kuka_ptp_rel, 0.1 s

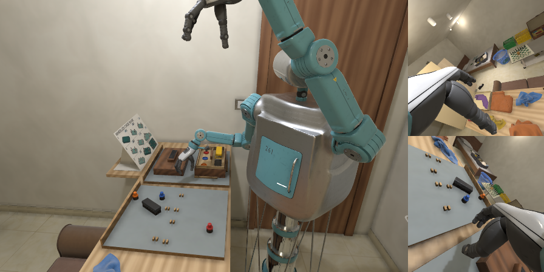R joints -28 22 49 108 54 -67 -29, 236 -540 111, 0 1 -100, 99 -13 0, 55, tips 15 12 124, 24 82 125, 6 82 125. L joints 146 -22 2 11 0 -107 22, 441 8 828, 20 0 -98, -98 0 -20, 96, tips 15 12 123, 21 -106 124, 4 -106 125. Torso joints 488. Base. Camera 801 566 847, -49 -78 -39, -85 53 -1

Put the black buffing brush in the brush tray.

R: PTP_REL {A1 3.34, A2 0.94, A3 -3.07, A4 -1.44, A5 -1.68, A6 -0.60, A7 0.19}
R: GRIP(55.6)
